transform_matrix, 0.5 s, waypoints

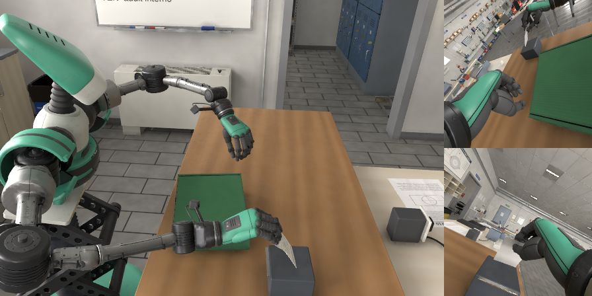R 654 -347 974, 81 13 -57, 58 -6 81, 0, tips 15 43 123, 21 54 125, 4 56 125, -12 54 121, -27 53 110. L 599 32 968, 10 -15 -98, -52 84 -18, 14, tips 15 -32 124, 21 -61 125, 4 -62 125, -12 -62 121, -28 -64 109. Base. Camera 482 -1020 1597, 6 87 -49, 100 -6 1
right matrix: -0.072 0.579 0.812 0.654 0.989 -0.064 0.133 -0.347 0.129 0.813 -0.568 0.974; gripper: 0.000; thumb: 0.015 0.043 0.123; index: 0.021 0.054 0.125; middle: 0.004 0.056 0.125; ring: -0.012 0.054 0.121; little: -0.027 0.053 0.110
left matrix: -0.850 -0.517 0.103 0.599 -0.527 0.837 -0.147 0.032 -0.010 -0.179 -0.984 0.968; gripper: 0.014; thumb: 0.015 -0.032 0.124; index: 0.021 -0.061 0.125; middle: 0.004 -0.062 0.125; ring: -0.012 -0.062 0.121; little: -0.028 -0.064 0.109
base: 0.000 0.000 0.000

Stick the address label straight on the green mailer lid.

right matrix: -0.072 0.578 0.813 0.655 0.989 -0.062 0.131 -0.347 0.126 0.814 -0.567 0.973; thumb: 0.016 0.049 0.121; index: 0.020 0.049 0.123; middle: 0.004 0.055 0.124; little: -0.027 0.053 0.109
left matrix: -0.854 -0.510 0.103 0.599 -0.520 0.841 -0.151 0.032 -0.010 -0.183 -0.983 0.968; middle: 0.004 -0.061 0.125; ring: -0.012 -0.063 0.121; little: -0.028 -0.065 0.109
base: -0.054 0.000 0.000
